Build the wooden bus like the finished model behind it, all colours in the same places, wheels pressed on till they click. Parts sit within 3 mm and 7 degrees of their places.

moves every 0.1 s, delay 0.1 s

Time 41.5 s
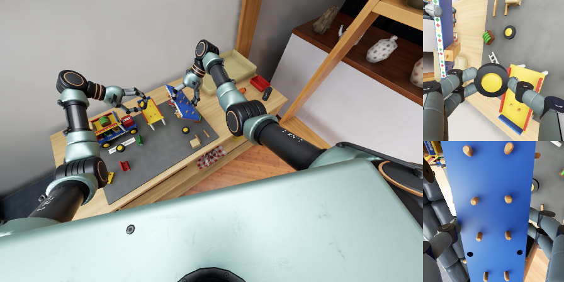C563 R467631366449579465574561529081t500451645i512549647m488549646e527590311 L421629364564571529445568453038t500527644i512472646m488472646e410605273

L542483525506506492500
L530493516504504495500
L520499509502502497500
L510502502
L503500500
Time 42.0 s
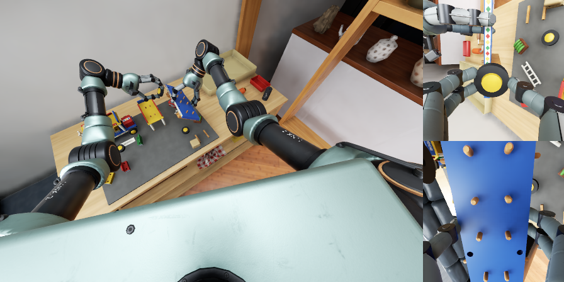C563 R467631365449579465574561529081t500451645i512549647m488549646e527590311 L440623375575560528450579464038t500527644i512472646m488472646e418600283

hold
hold
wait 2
L501500498501500500500
L502502497
L503504498501500499500
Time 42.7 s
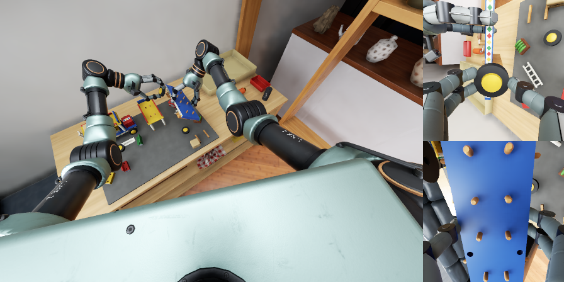C563 R467631365449579465574561529081t500451645i512549647m488549646e527590311 L440623376575560528450579464038t500527644i512472646m488472646e419600283

L505505499t500464483i500532488m500532488
L506505500
L507504500
L507504501
L506504500
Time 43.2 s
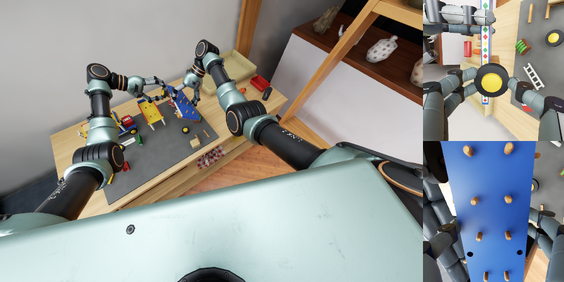C563 R467631365449579465574561529081t500451645i512549647m488549646e527590311 L442626376576559529451580465038t500527644i512472646m488472646e420601282

L505502500
L504501500
L503500499
hold
hold
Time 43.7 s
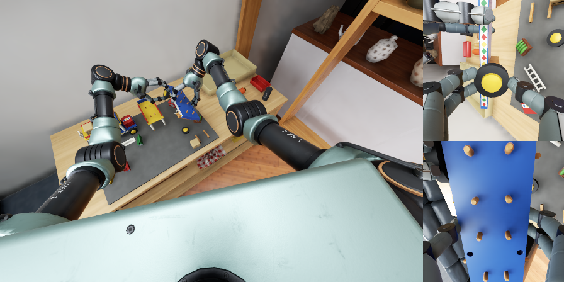C563 R467631365449579465574561529081t500451645i512549647m488549646e527590311 L444628377575559529451580465038t500527644i512472646m488472646e421602283

Lt500480494i500517496m500517496
Lt500500501i500501500m500501500
L502499499t500501500i500499500m500499500
Lt500502500i500497500m500497500
Lt500503499i500497500m500497500
Lt500505500i500495500m500495500
Lt500506500
hold
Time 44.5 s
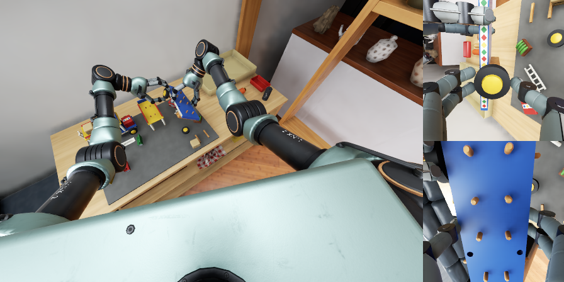C563 R467631365449579465574561529081t500451645i512549647m488549646e527590311 L444628377575559529451580465047t500532645i512467646m488468646e422602283

hold
hold
L499498498
L497496497
L495493496
L493492495
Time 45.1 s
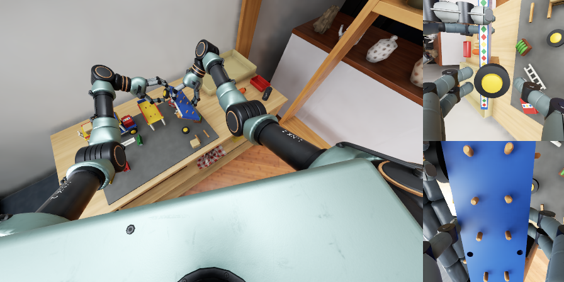C563 R467631365449579465574561529081t500451645i512549647m488549646e527590311 L444627376575559529451580465054t500536645i512465646m488465646e421602283

L493493495t500492500i500508500m500508500
L495494496500500501500t500489500i500512500m500512500
L497495497t500489500i500512500m500512500
L499496498500500501500t500489500i500512500m500512500
L500498499500500501500t500496499i500503499m500503499
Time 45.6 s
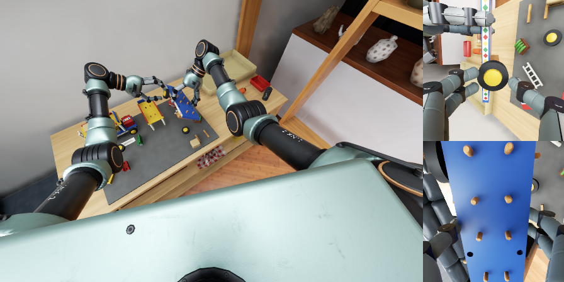C563 R467631365449579465574561529081t500451645i512549647m488549646e527590311 L441625375575560529450579465035t500527645i512474646m488474646e419602282

Lt500484494i500512496m500512496
L502499499t500498500i500501500m500501500
L503500499t500488497i500510498m500510498
L504501499t500504503i500498502m500498502
L505502500t500494499i500505499m500505499
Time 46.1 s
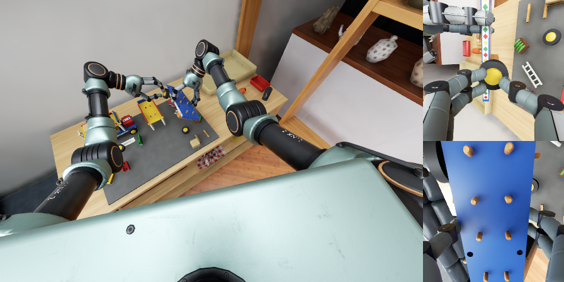C563 R467631365449579465574561529081t500451645i512549647m488549646e527590311 L441625375574560529450579465010t500513643i512486645m488486645e420601282

R501498498 L505501500t500506503i500496502m500496502
R500497498501499501500 L504500499
R498495497 L504500497t500507502
R496493496502498501500 L506502496
R494492495502497502500 L508503496t500505502m500498501
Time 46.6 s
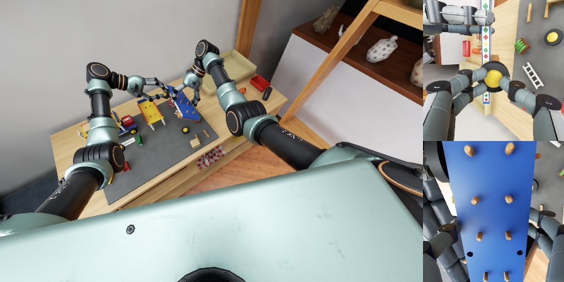C563 R467631365449579465574561529081t500451645i512549647m488549646e527590311 L442625375574560529450579465015t500516645i512484646m488484646e420602282

R492491495502496503500t500542490i500462493m500461494 L510504496m500497501
R491491496502496504500 L510504497i500497501
R491490496503496504500i500459494m500460494 L510505497t500504501m500496501
R492490496503496504500 L510505497i500496501
L510505497i500496502m500496502
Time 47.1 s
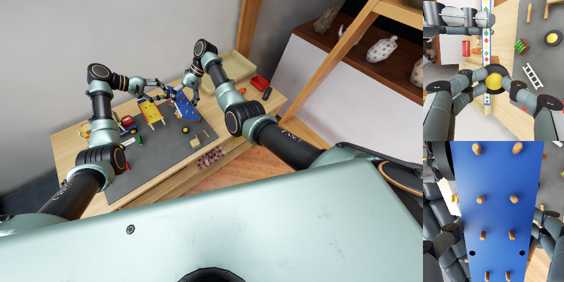C563 R466630365450579465574560531081t500456645i512554646m488554646e526590311 L443626375574561530449579465018t500519645i512484646m488484646e421603281

Li500495502m500495502
Lt500499500i500498501m500499501
Lt500495499i500501500m500501500
L506502498t500496499
L501499498500501500500t500500499i500497501m500497501
R493492498 L497496498t500504500i500494501m500494501
L495496498500500500500t500506501i500493501m500493501
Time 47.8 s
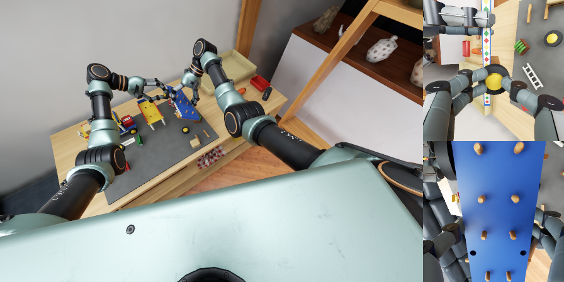C563 R465630364450579466573560531081t500457645i512555646m488554646e525590311 L442625374574561530449579465018t500519645i512484645m488484645e420603281

L494495499t500506502i500492502m500492502
L492493500t500505501i500493501m500493501
L493494497t500508500i500487501m500487501
Rt500540489i500461495m500461495 L495498491498498500500t500515500i500483500m500477500
L497505480494495500500t500514500m500485500
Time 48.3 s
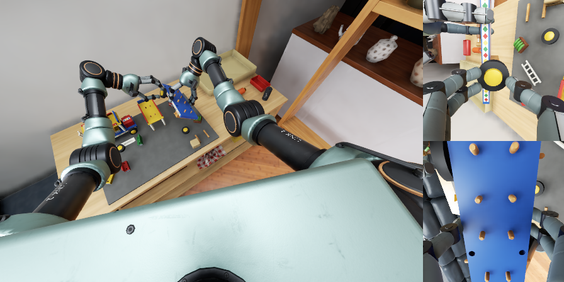C563 R464628364448578465571562534081t500454645i512552646m488552646e525589311 L438623374574560529450579465040t500528646i512471647m488472647e418603280

L498511468490492500500i500492500m500493500
L499518455486490499500
L500522446483487499500
L500524442482487499500
L500526440481487500500
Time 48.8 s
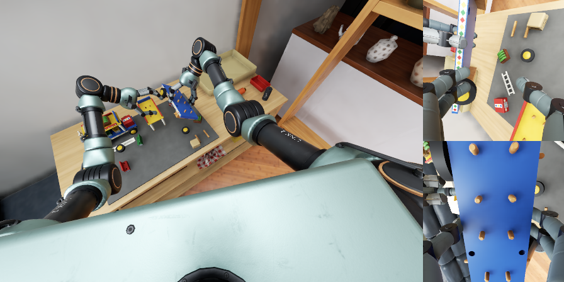C563 R464628364448578465571562535081t500454645i512552646m488552646e525589311 L437630357570565529457571444062t500540646i512461647m488461647e416614266

L501527440481487500500
L502527441481488500500
L501526441482488500500
L501526441482489501500
L501527441482489501500
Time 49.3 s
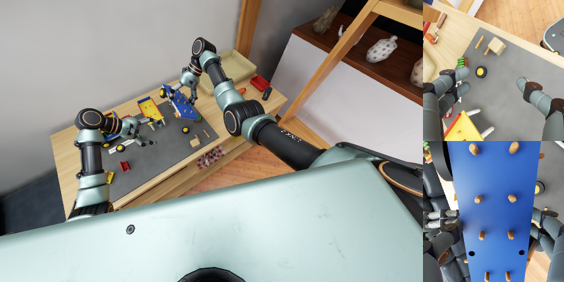C563 R464628364449578465571562535081t500454645i512552646m488552646e525589311 L437644327564574521473547416062t500540646i512461647m488461647e412624239

L502527441481490501500
L502527440481490502500
L502527441482491502500
L501527441482492502500
L501527440482492502500
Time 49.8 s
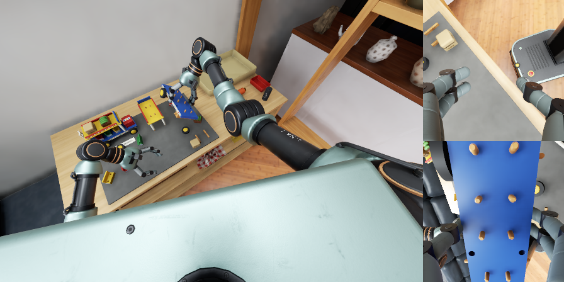C563 R464628365449578465571562535081t500454645i512552646m488552646e525589311 L437659297559581508490517402062t500540646i512461647m488461647e408623213

L501525445483493502500
L501523450485494502500
L501517462489495501500
L502512474492497501500
L501507485
